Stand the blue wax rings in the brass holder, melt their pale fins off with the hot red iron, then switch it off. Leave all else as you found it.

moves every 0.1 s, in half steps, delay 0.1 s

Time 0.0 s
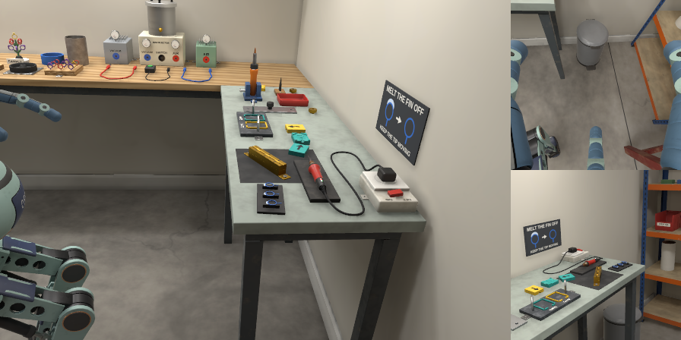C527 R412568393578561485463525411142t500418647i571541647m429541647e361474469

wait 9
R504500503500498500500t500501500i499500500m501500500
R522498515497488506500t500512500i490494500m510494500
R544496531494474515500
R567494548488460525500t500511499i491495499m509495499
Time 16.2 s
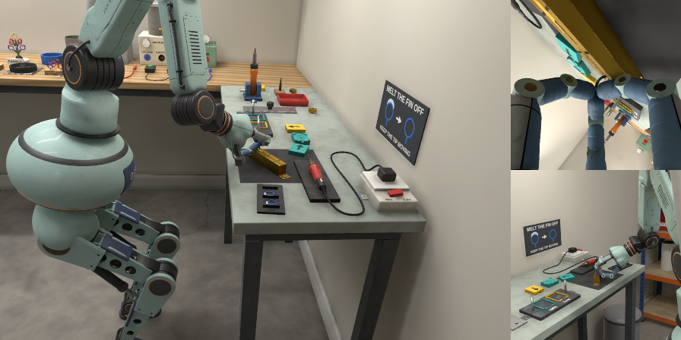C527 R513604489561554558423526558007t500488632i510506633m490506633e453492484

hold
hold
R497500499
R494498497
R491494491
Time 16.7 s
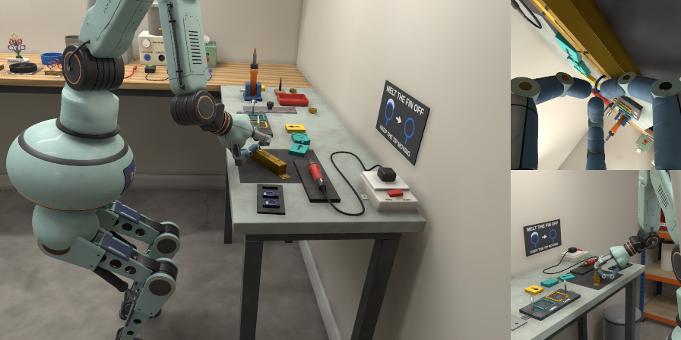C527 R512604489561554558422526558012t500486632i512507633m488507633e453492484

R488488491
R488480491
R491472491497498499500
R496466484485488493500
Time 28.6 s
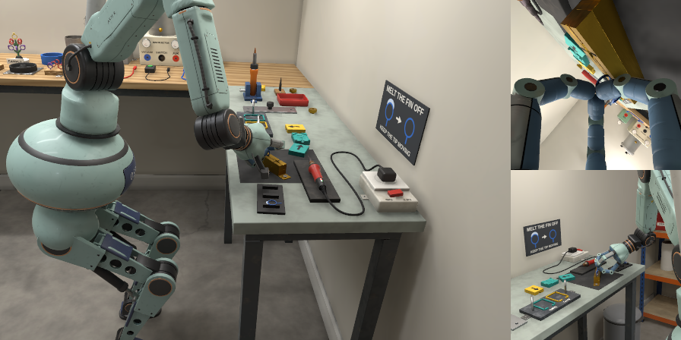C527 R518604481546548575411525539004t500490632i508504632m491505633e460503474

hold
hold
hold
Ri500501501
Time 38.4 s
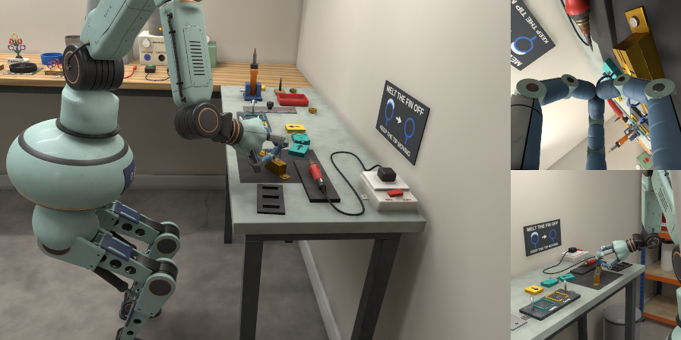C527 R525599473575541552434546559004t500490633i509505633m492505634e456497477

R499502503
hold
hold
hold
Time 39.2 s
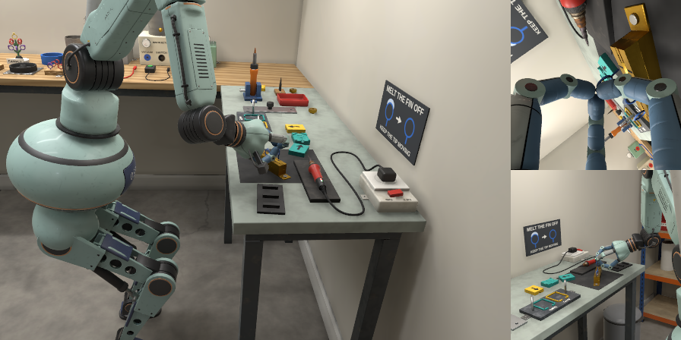C527 R524599474568541560427546551004t500490633i509505633m492505633e457499475

R495502503500472500500
R495502503500474500500
R498504501500484500500
R500506500
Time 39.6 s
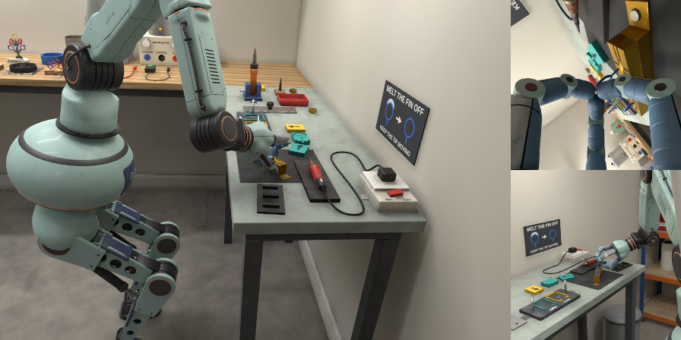C527 R523600475556541572419546536004t500490633i509505633m492505633e459503472

R498508501
R500508500
R499508498
R499508498503500501500
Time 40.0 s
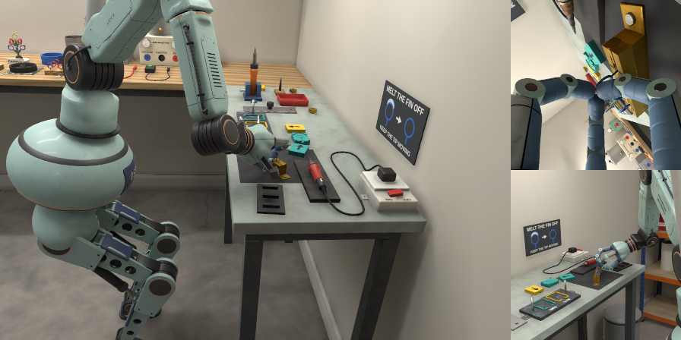C527 R523602475555541573419546535004t500490633i509505633m492505633e460505471

R503506496510500506500
R508504493517500514500
R507504492512502518500
R506504494506502519500
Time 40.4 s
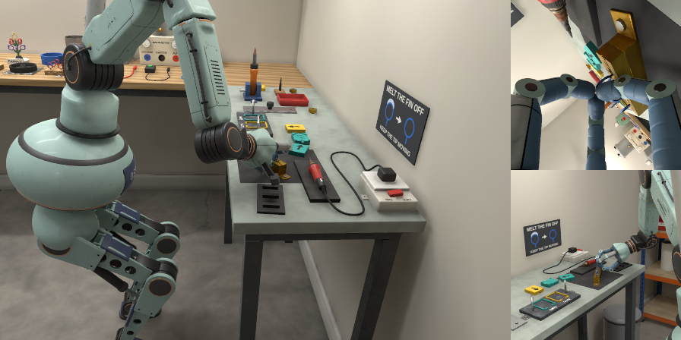C527 R523603474552539576416537539003t500490633i508505632m492505633e462508469

R504504498501500518500
R502504499494500515500i501500501
R503502501492500511500
R501502502493500508500
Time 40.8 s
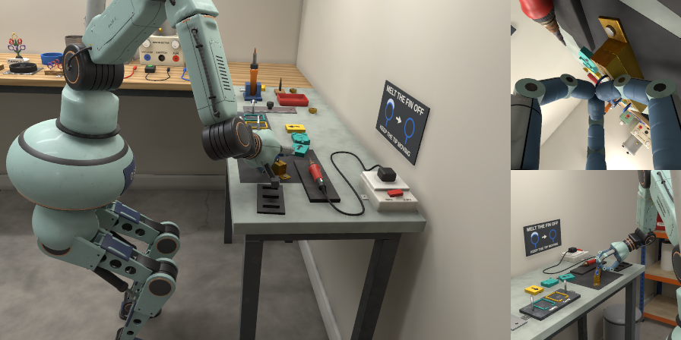C527 R524604473547546575412527539003t500490633i508505632m492505633e462508470

R501502502496500505500
R500502500i501500501
hold
hold
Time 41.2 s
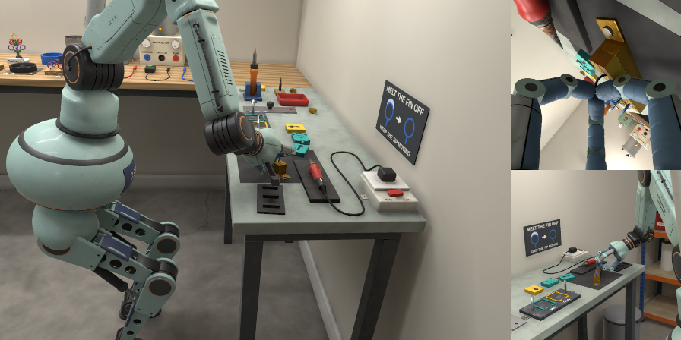C527 R524604473546549574411525539003t500490633i508505632m492505633e462506471

hold
Rt500496499i506502501m496502500
Ri506503501
Rt500497500i507503501
hold
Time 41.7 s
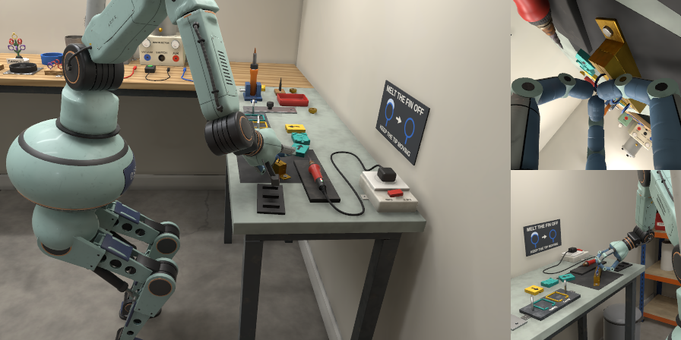C527 R524604473546549574411525539008t500487632i510506632m489506632e462506471

Ri505502502
R499500498
R495500496
R490496494i503501502
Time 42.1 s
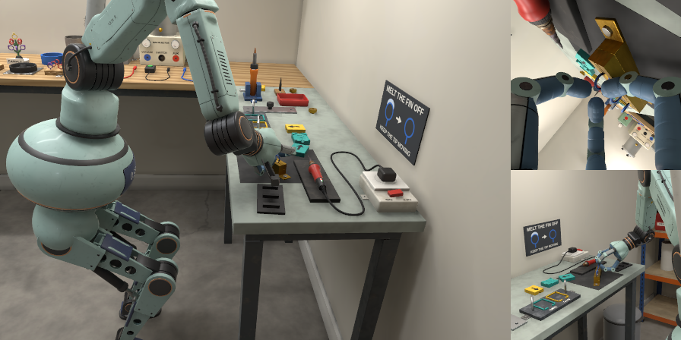C527 R523604473546549574411525539013t500486633i514508633m488507633e462506471

R487490493i501500501
R489478492i498499500
R492468490498498501500i497499499
R504454486486490503500
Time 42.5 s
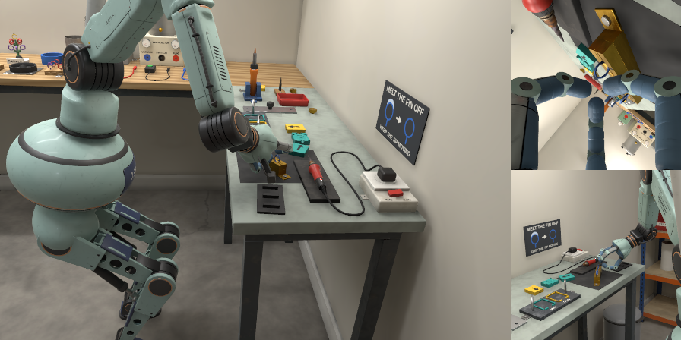C527 R521600471546550574411525538013t500486633i514508634m488507633e459503471

R519442485471482505500
R532438480457476510500
R539442476448474513500
R539454476451480511500
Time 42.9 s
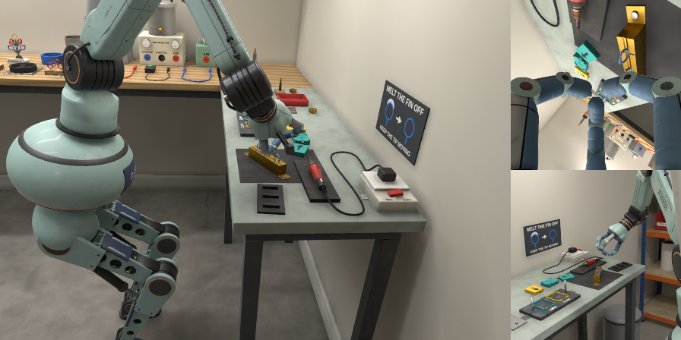C527 R525589467532569565405527518012t500486633i513507633m488507633e456498478

R532466480460486510500
R518482488478492505500
hold
hold
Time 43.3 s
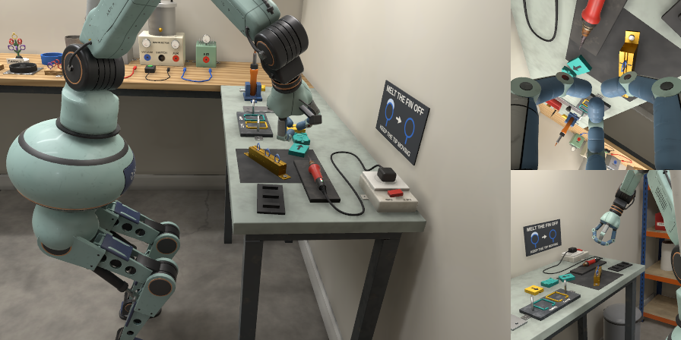C527 R531583462522585549403524503012t500486633i513507633m488507633e456495484

hold
hold
hold
R498502501
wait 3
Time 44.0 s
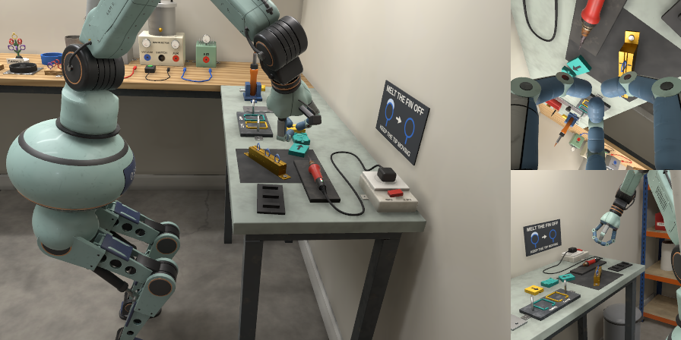C527 R530584463522584549403524503012t500486633i513507633m488507633e456495484

Rt500497502i502501502m498501502
Rt500483511i514508511m485508511
Rt500460517i536521517m464521517
Rt500444512i546527512m453527513
Rt500450503i542524504m458524504
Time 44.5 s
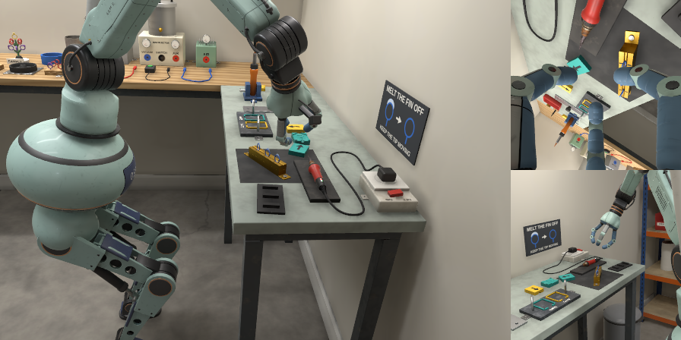C527 R530584463522584549403524503063t500460648i534520648m466520647e456495484

Rt500469497i528516497m471516497
hold
hold
hold
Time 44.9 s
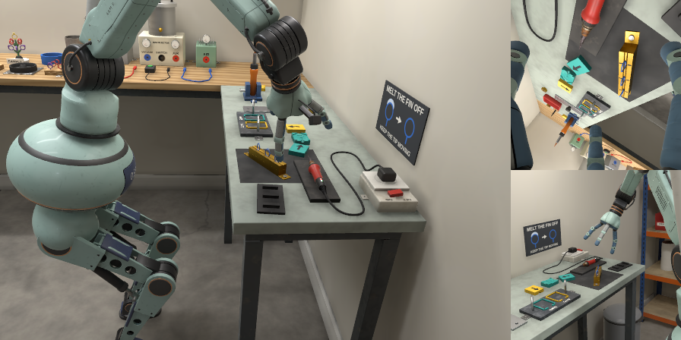C527 R530584463522584549403524503142t500419647i570540647m430540647e456495484

R515510490487498505500t500512500i491495500m510495500
R532520480474496510500t500513500
R544528476462494514500t500511499i491495499m509495499
R546530472453494514500t500507499i492495499m508495499
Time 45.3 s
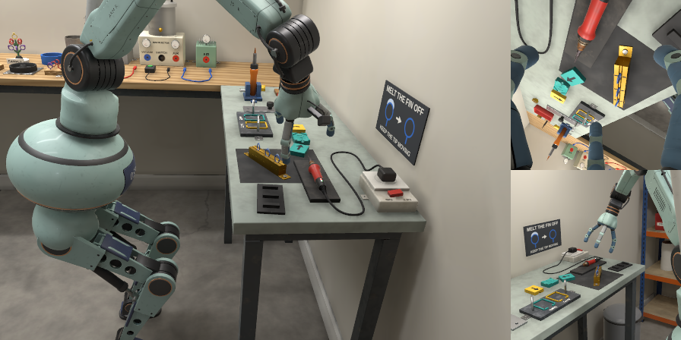C527 R535587459516591538402518498126t500430647i562536648m439536647e459497484

R543526474456494511500t500505499i492495499m509495499
R540524478461496508500t500505500i490494500m510494500
R533520482471498505500t500505500i490494500m511494500
R524516485480498502500t500507500i489494500m511494500
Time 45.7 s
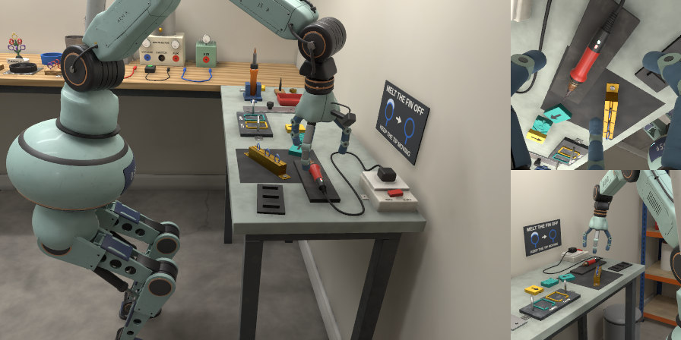C527 R544593453507599509401508490105t500437646i552530647m449530647e466502487

R513508491488498500500t500508500i490494500m510494500
Rt500508500i490494500m510494500
Rt500508500i490494500m510494500
Rt500508500i490494500m510494500
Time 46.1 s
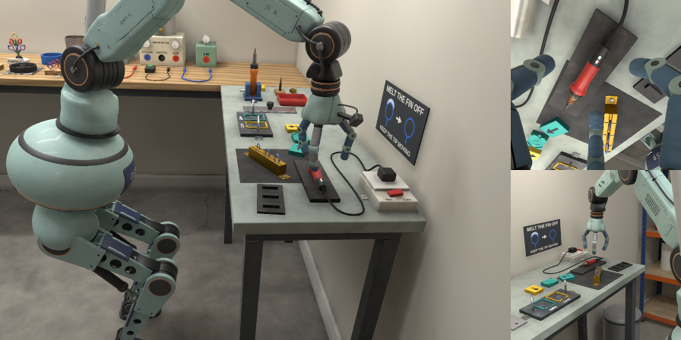C527 R546594451507600502401507489081t500446647i540523647m461523647e468504488

Rt500508500i495497500m504498500
Rt500512500i495498500m504498500
Rt500512500i496498500m504498500
Rt500505500i499499500m501499500
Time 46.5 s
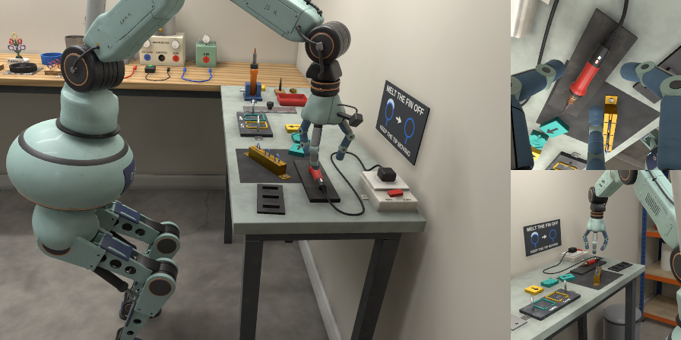C527 R546594451507600502401507489062t500458647i532519647m468519647e468504488

R501508502t500509498i485491496m515491496
R501522506500502500500t500502499i497498499m503498499
R500536509t500513497i486492495m514492495
R500542509500502500500t500500501i506504502m494504502
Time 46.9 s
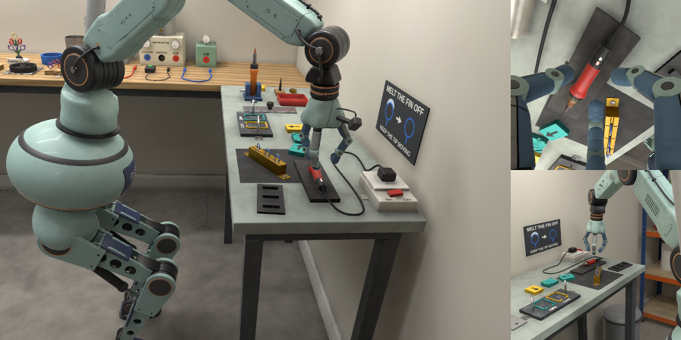C527 R546599452507600502401507490042t500467645i523513645m477513645e469505488

R501542506
R502540504
R501534502m496502501
R500526500
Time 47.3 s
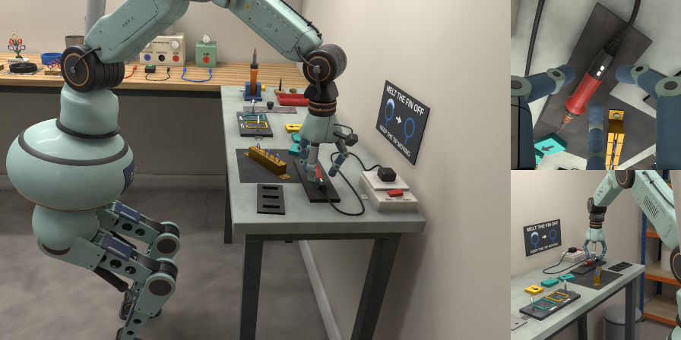C527 R546607453507600502401507490051t500466646i528517647m471517647e471507488

R500516500
hold
R500502500
hold
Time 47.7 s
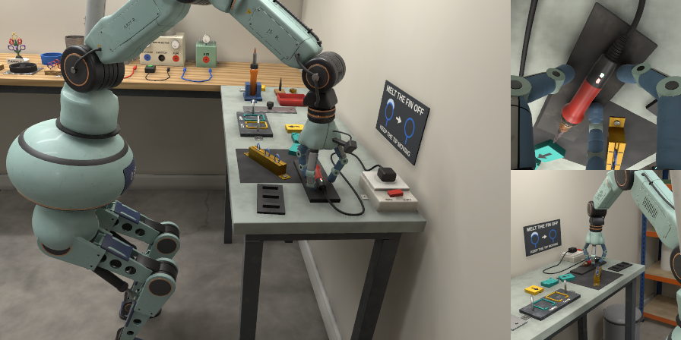C527 R546609453507600502401507490052t500466646i529517647m471517647e472509488

hold
R500502500503502501500t500504500i496497500m505497500
hold
R500502500500500500500t500504500i496497500
Rt500504500i496498500m505497500
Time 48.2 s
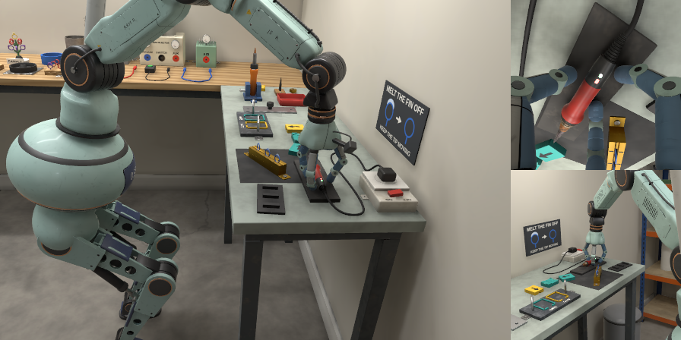C527 R546610453507600503401507491044t500469646i526515647m475515647e472509487

Rt500504500i496498500m505497500
Rt500504500i496498500
Rt500504500i496498500m505497500
Rt500504500i496498500m505497500
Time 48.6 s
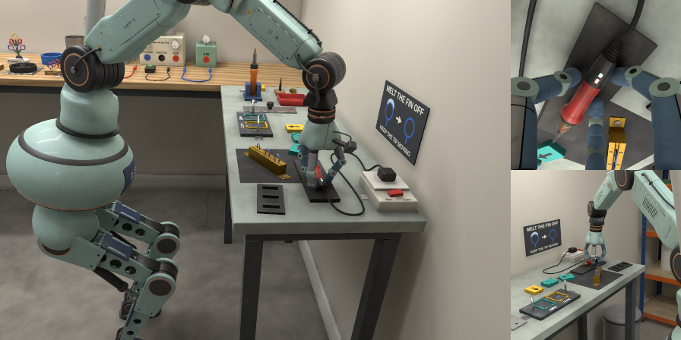C527 R546610453507600502401507491034t500474646i522513646m479512647e472509488

Rt500504500i496498500m505497500
Rt500504500i496498500m505497500
Rt500499500i496498500m500500499
Ri496497500
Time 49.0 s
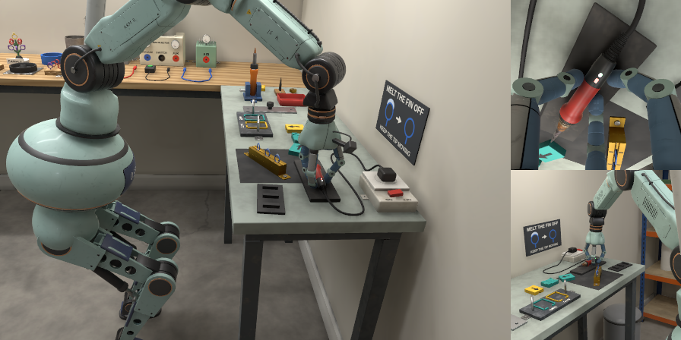C527 R546610453507600502401507491026t500477647i518511647m484510647e472509487

Ri496497500m499500499
Ri496497500
Ri495497500
Ri495497500
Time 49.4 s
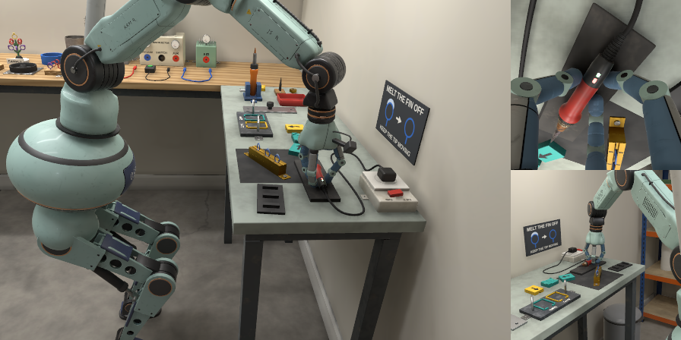C527 R546610453507600502401507491025t500475647i515509647m483510646e472509487

Ri495496500
Ri494496499
Ri494496499
Ri494495499
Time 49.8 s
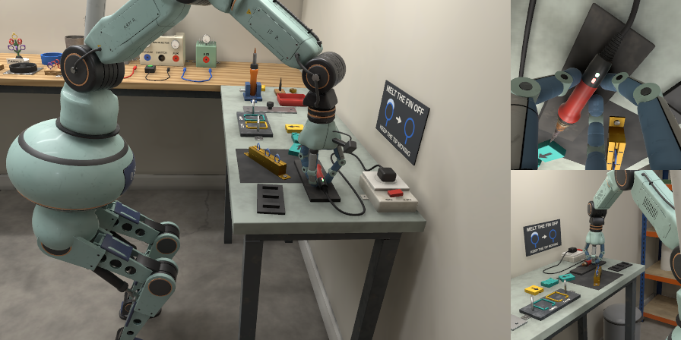C527 R546609453507600502401507491023t500474647i510507648m483510646e472509487

Ri494495499
Rt500510496i488491492m511494495
Rt500523490i475484479m524486485
Rt500532482i466478464m533481472
